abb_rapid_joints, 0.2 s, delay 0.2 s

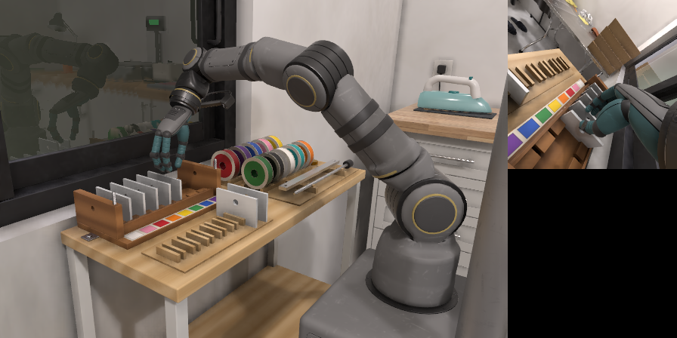R joints -31 39 -50 70 65 97 -109, 514 115 80, 1 3 -100, -7 100 3, 19, tips 13 24 104, 17 54 106, 4 58 106. Torso joints 425. Base. Camera -76 667 322, 55 -78 -30, -81 -58 2
MoveAbsJ [-31.4,38.5,-50.4,70.1,65.4,96.5,-109.4], vmax, fine, tool0;
g_MoveTo 19.4;
Set_thumb [12.8,24.2,104.4];
Set_index [17.3,54.2,105.7];
Set_middle [3.6,58.3,106.0];
Set_torso [424.8];
Set_base [0.0,0.0,0.0];

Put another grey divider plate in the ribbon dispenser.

MoveAbsJ [-53.2,11.1,-61.6,102.1,49.1,84.3,-110.3], vmax, fine, tool0;
g_MoveTo 17.4;
Set_thumb [12.8,24.3,104.4];
Set_middle [3.6,55.1,105.0];
Set_base [-0.1,-0.1,0.0];
